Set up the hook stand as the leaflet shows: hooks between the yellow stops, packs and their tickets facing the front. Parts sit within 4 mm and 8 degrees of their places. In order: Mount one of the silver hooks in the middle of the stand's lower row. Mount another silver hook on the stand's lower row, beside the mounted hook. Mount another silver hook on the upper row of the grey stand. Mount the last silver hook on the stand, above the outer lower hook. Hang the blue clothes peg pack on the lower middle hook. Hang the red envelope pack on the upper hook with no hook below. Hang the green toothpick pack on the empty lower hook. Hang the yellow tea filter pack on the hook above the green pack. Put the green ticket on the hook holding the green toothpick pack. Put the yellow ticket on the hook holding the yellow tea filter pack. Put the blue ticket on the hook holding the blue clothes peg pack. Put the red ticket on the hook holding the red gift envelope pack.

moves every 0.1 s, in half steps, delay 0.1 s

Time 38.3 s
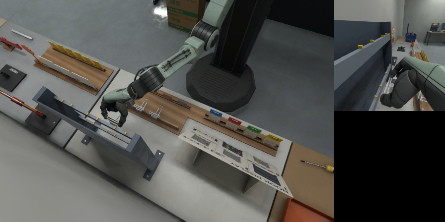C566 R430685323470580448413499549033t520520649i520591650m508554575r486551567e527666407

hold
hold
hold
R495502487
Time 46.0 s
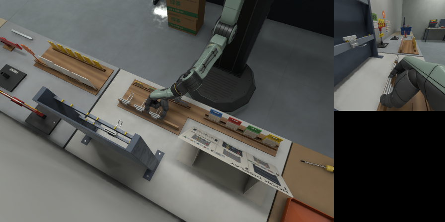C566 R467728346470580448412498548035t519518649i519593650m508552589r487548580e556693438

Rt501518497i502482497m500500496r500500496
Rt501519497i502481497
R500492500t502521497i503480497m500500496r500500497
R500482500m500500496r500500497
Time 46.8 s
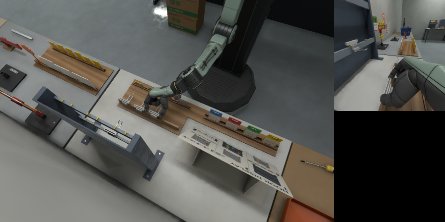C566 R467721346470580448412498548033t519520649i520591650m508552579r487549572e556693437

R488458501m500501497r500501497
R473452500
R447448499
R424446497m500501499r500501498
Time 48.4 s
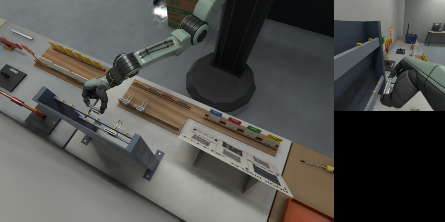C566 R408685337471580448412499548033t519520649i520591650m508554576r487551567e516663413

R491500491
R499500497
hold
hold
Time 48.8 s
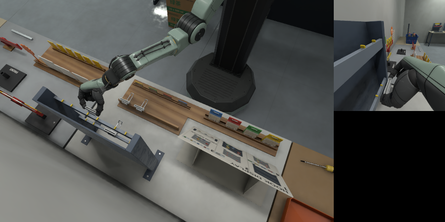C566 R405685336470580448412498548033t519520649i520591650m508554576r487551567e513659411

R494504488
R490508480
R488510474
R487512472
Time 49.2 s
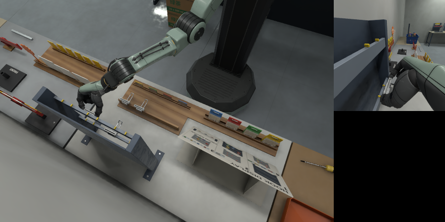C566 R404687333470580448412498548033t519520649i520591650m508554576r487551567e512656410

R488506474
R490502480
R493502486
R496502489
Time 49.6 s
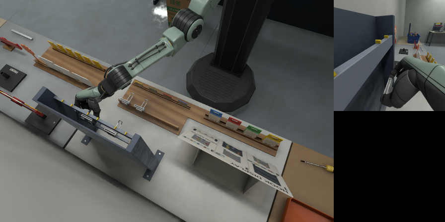C566 R401688327470580448412498548033t519520649i520591650m508554576r487551567e509648405

R496508494497500496500
R498514499494500490500
R500520504494500488500
R500518504494500488500
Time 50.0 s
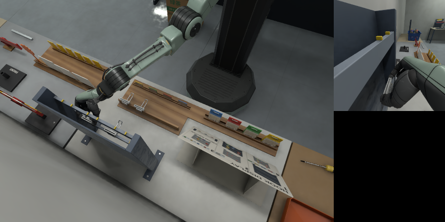C566 R401691327474580445412505548033t519520649i520591650m508554576r487551567e507645405

R498512504
R497508501499500497500
R496504503
R494502504503500504500
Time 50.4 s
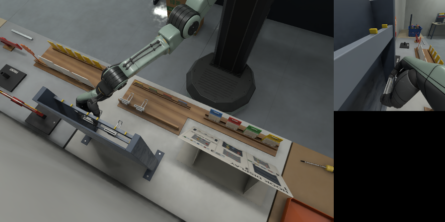C566 R400693327477580444413509548034t519520649i520591650m508554576r487551567e506643405

R498504504506500512500
R503504499507500517500
R504506497506500512500
R504502497
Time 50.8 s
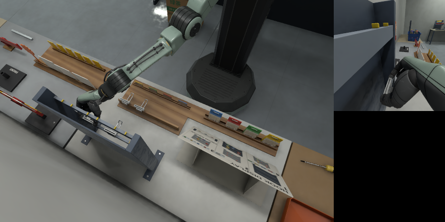C566 R400694327471580447412499548033t519520649i520591650m508554576r487551567e507645405

R503504499
hold
Rt501520496r500501500
hold
Rt501516498i502485498
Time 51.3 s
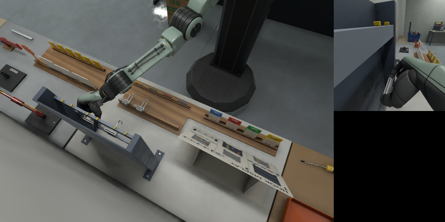C566 R400695327470580448412499548033t519520649i520591650m508554576r487552567e508646404

Rt500505500i500495500r500499500
Rt500499500i500501500
R500500500
Rt500499500i500501500
hold
Rt500497500i500503500
Rt500494500i500506500m500499504r500499504
Rt500496500i500505500m500500507r500499506
Rm500500507r500499506
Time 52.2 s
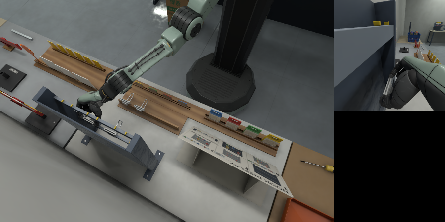C566 R400695327470580448412499548041t519515649i519596650m508554577r487551568e508646404

R501498503m500500507r500499507
R506496512t500501500m500499506r500499506
R511492523m500499505r500499505
R519488535
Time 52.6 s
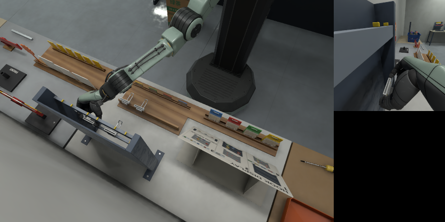C566 R401695328470580448412499548044t519513649i519599650m508553586r487549577e509648405

R523484544m500500502
R528484549502500501500r500500501
R538492556503500499500
R548504561504500497500
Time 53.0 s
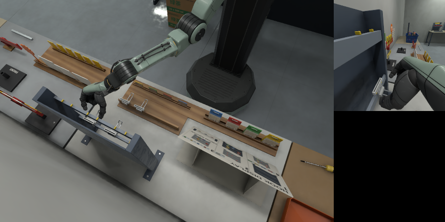C566 R406691337470580448412498548043t519514649i519599650m508553589r487548579e514661413

R559520557506500496500
R568542548512500494500
R573562537512500493500
R573570528512500493500
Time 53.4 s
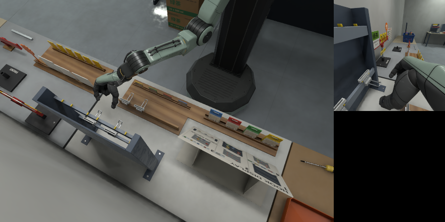C566 R421697351472584453412498548043t519514649i519599650m508553590r487548580e527677423

R572572526514500493500
R574570526512500494500
R575564529509500495500
R574554526506500496500
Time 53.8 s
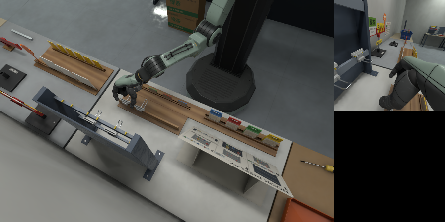C566 R435711356476588460412498548043t519514649i519599650m508553590r487548580e536684428

R560540522504500497500
R541526515
R523514509
R509506504
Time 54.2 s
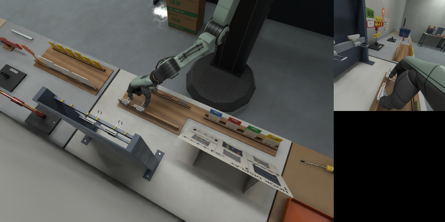C566 R448720361477590462412498548043t519514649i519599650m508553590r487548580e545690435

hold
hold
hold
R498506495t500498500i500502500
R494516488
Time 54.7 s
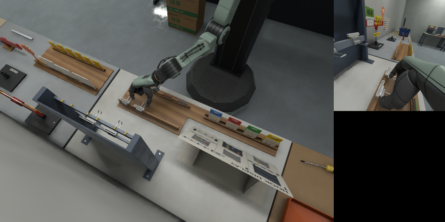C566 R449721362477590462412498548043t519514649i519599650m508553590r487548580e546690435

R492526480
R487532476
R490526480
R493518488
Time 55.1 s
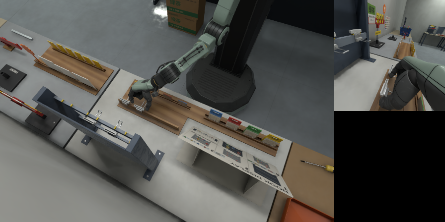C566 R447726358478590462412498548045t519512649i519600650m508553590r487548580e544689433

R496508494
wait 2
Rt500502500i500499500
Rt500505500i500496500
hold
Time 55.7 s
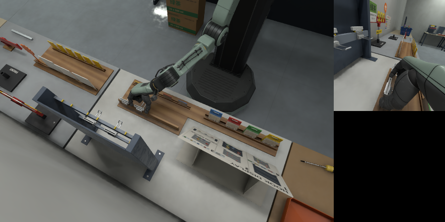C566 R446729356477590462412498548045t519512649i519600650m508553590r487548580e544688431

Rt500505500i500496500
Rt500504500i500495500
Rt500504500i500495500
Rt500504500i500495500
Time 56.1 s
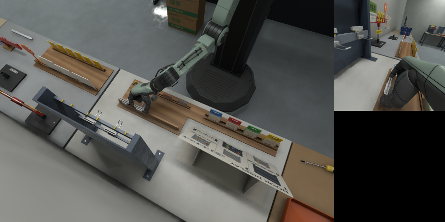C566 R446729356477590462412498548037t519518649i519595650m508553590r487548580e544688432

Rt500502499
Rt501509499i501490499m500500497r500500498
Rt501516497i502483497m500499496r500500496
R500498500t502519497i503481496
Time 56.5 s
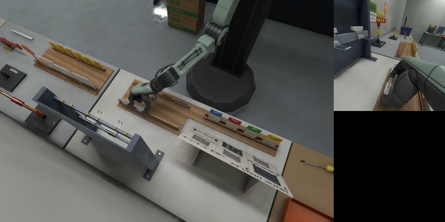C566 R446729356477590462412498548034t519519649i519592650m508553588r487549579e544688432

R500490500t502521496i503480496m500500496r500500496
R500482500m500500496r500500497
R500472500m500500496r500500497
R500468500m500500496r500501497
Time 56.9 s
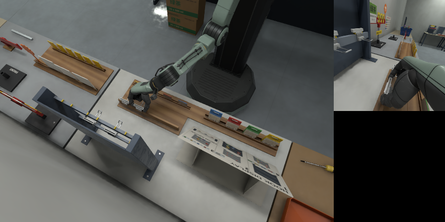C566 R446726356477590462412498548032t519520648i520591650m508552583r487549574e544688431

R500464500
R501462498t502520497m500500496r500501497
R501452494
R503442488m500501497r500501497
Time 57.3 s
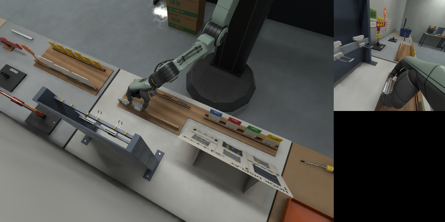C566 R447718356477590462412498548033t520520648i520591650m508552578r487550571e543687431

R509426476
R515414465
R515408459m500501499r500501499
R515408459
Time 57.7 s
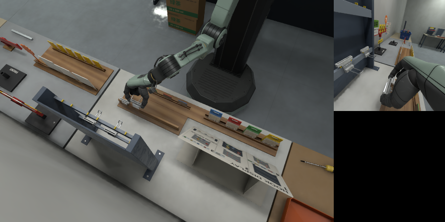C566 R449701350477590462412498548033t520520648i520591650m508553576r487551568e540684425

R517408459
R517406459
R515406459
R515408459
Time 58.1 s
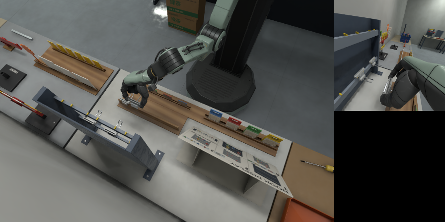C566 R452680341477590462412498548033t520520648i520591650m508554576r487551568e537676414

R515408459
R516408457
R515408459
R515410454
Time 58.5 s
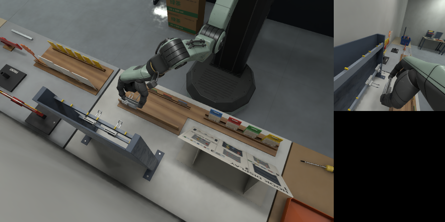C566 R456658330477590462412498548033t520520648i520591650m508554576r487551568e533662399

R511416445
R504426436
R499442428
R494458429
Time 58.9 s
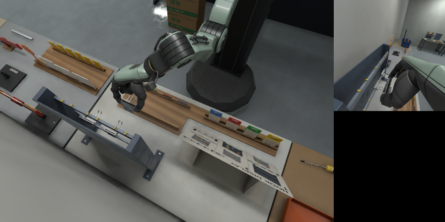C566 R457643319477590463412498548033t520520648i520591650m508554576r487551568e531649389

R495476446
R496488467
R496496485
hold
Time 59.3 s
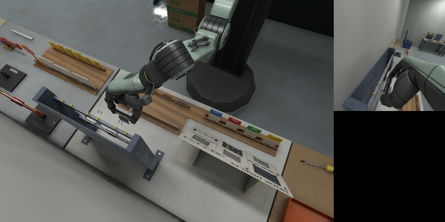C566 R456638308478590463412498548033t520520648i520591650m508554576r487551568e530637382

hold
hold
R495504491
R490508480
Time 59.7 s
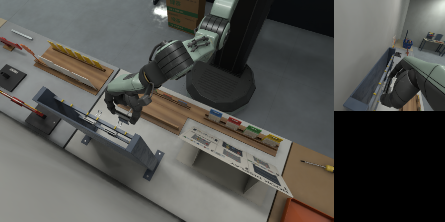C566 R456638307477590462412498548033t520520648i520591650m508554576r487551568e530636382

R486510473
R486510473
R489508477
R490502480
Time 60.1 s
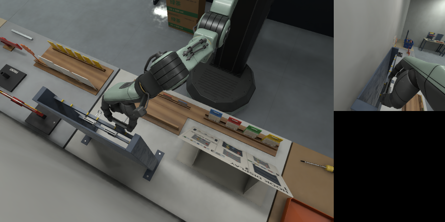C566 R453640302478590463412498548033t520520648i520591650m508554576r487551568e529632381

R492502485
R494502488
R497510496498500495500
R498514499494500490500
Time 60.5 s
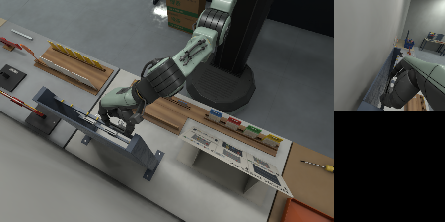C566 R451641299478590462412499548033t520520648i520591650m508554576r487551568e529627379

R498518504493500488500
R499518506494498488500
R500514504
R499510502
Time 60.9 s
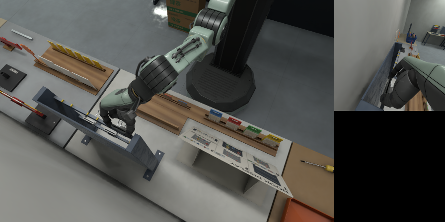C566 R451645300486590458412508547033t520520648i520591650m508554576r487551568e527628381

R497504501
R495502502503500504500
R496502503506500512500
R500502500507500517500
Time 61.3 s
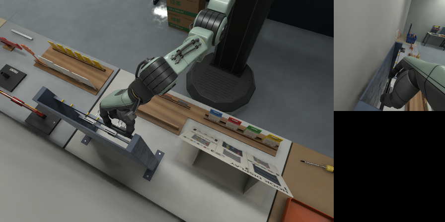C566 R450646300484590460412505547033t520520648i520591650m508554576r487551568e526629381

R504504497506500512500
R505506498
hold
hold
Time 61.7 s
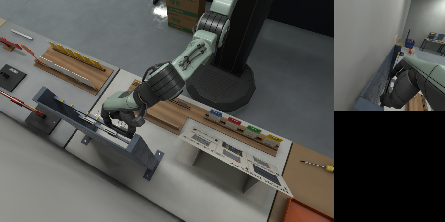C566 R451647300478590463412498547033t520520649i520591650m508554576r487551568e529631381

hold
hold
R500500500t501510499i501490499
Rt500499500i500499500
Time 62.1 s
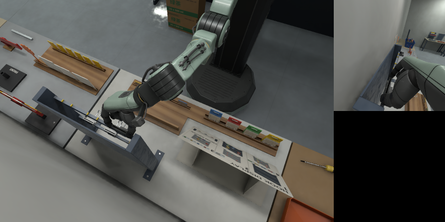C566 R451647300478590462412498547033t520520649i520591650m508554576r487551568e529632381

Ri500501500
hold
Rt500499500i500501500
hold
Rt500495500i500504500m500500501r500500501
Rt500495500i500506500m500499506r500498505
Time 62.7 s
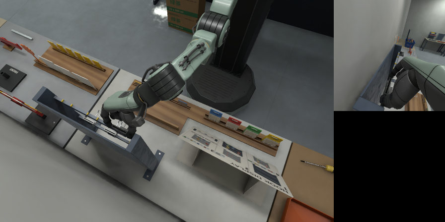C566 R451647300478590462412498547037t520517649i520593650m508554576r487551568e529632381

Ri500505500m500498509r500499506
Rt500499500i500502500m500498509r500499506
R504498506m500500507r500499506
R507494517m500500505r500499505
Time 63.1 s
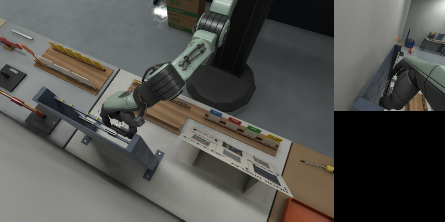C566 R451647300478590462412498547043t520513649i520599650m508552584r487550574e529632381

R516488532r500499504
R525482550
R529484565
R525500578r500500501
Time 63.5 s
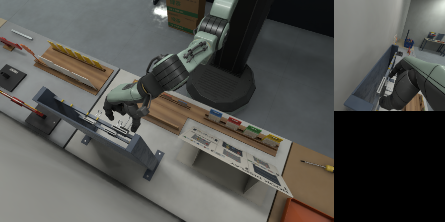C566 R454645307478590462412498547043t520513649i520599650m508552589r487549579e530639384

R516522587
R498552579
R481574567
R471586555
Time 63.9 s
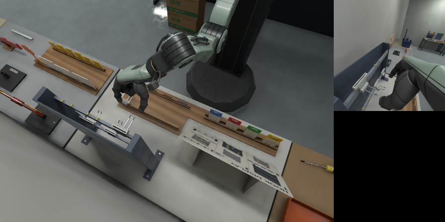C566 R458649324478590462412498547043t520513649i520599650m508552589r487549580e532655393

R470590550
R470590550
R471590551
R469588552
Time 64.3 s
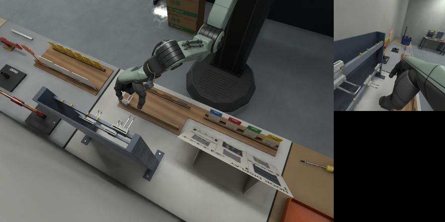C566 R451669336478590462412498547043t520513649i520599650m508552589r487549580e532668405

R469588552
R470590550
R470590550
R470588550
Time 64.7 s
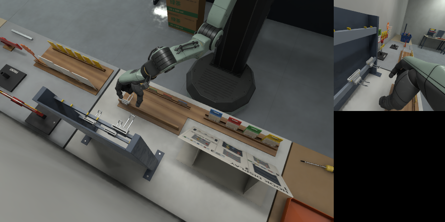C566 R445689347478590462412498547043t520513649i520599650m508552589r487549580e534678418

R470586550499502502500
R468584553
R465580559
R463566560
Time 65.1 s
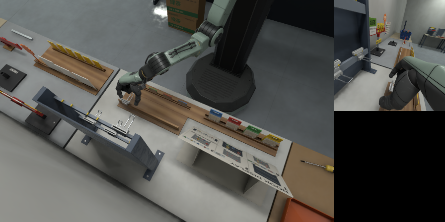C566 R437710360478590462412498548043t520513649i520599650m508552589r487549580e537685430

R463552560
R473534547
R484520528
R492506512
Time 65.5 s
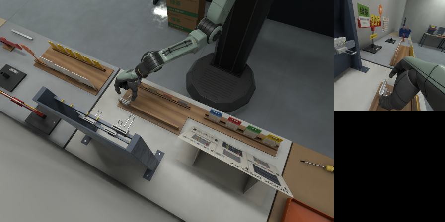C566 R430720370478590462412498548043t520513649i520599650m508552589r487549580e537687435

hold
hold
R497506496t500499500i500502500
R494514490
